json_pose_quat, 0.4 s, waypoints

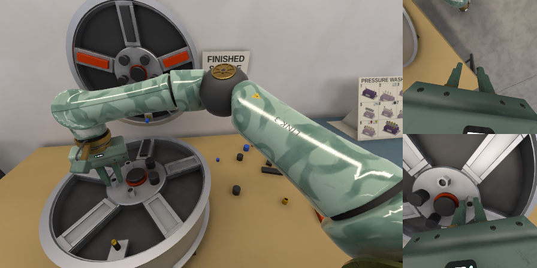R 557 12 184, 0 0 -100, 9 100 0, 19. L 385 423 269, -1 0 -100, -28 96 0, 35. Base. Head -32 34. Camera 186 -46 528, 71 -44 -56, -52 -85 0
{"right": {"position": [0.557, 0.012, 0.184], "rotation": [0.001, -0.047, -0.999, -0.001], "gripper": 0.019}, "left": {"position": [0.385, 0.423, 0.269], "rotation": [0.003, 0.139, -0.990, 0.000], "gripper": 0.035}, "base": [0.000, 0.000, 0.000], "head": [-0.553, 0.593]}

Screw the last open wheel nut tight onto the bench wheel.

{"right": {"rotation": [0.001, -0.027, -1.000, -0.002], "gripper": 0.000}}
